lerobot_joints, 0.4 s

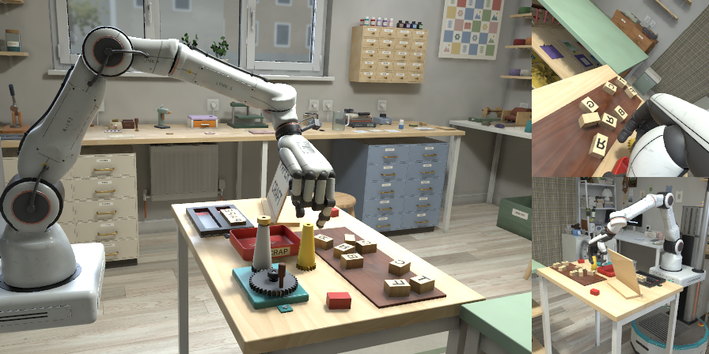R joints -6 21 89 -62 80 70, 676 -66 82, -2 0 -100, 29 -96 -1, 34, tips 22 28 176, 22 105 178, 9 62 106, -14 57 94, -31 55 84. Torso joints 346. Camera 283 -1052 435, 26 93 -24, 96 -26 3
{"j1.pos": -5.5, "j2.pos": 21.4, "j3.pos": 88.9, "j4.pos": -62.1, "j5.pos": 80.3, "j6.pos": 69.8, "grip.pos": 25, "thumb_x.pos": 21.8, "thumb_y.pos": 28.0, "thumb_z.pos": 176.2, "index_x.pos": 21.7, "index_y.pos": 105.4, "index_z.pos": 177.7, "middle_x.pos": 9.2, "middle_y.pos": 62.1, "middle_z.pos": 105.7, "ring_x.pos": -13.9, "ring_y.pos": 57.0, "ring_z.pos": 93.7, "little_x.pos": -30.6, "little_y.pos": 55.5, "little_z.pos": 84.3, "t1.pos": 346.0}

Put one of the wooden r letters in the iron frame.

{"j1.pos": -2.2, "j2.pos": 22.1, "j3.pos": 90.8, "j4.pos": -58.3, "j5.pos": 65.5, "j6.pos": 65.1, "grip.pos": 25, "thumb_x.pos": 21.8, "thumb_y.pos": 27.8, "thumb_z.pos": 176.2, "index_x.pos": 21.7, "index_y.pos": 105.3, "index_z.pos": 177.7, "middle_x.pos": 9.2, "middle_y.pos": 61.7, "middle_z.pos": 105.3, "ring_x.pos": -13.9, "ring_y.pos": 57.0, "ring_z.pos": 93.5, "little_x.pos": -30.4, "little_y.pos": 55.5, "little_z.pos": 84.4, "t1.pos": 346.1}
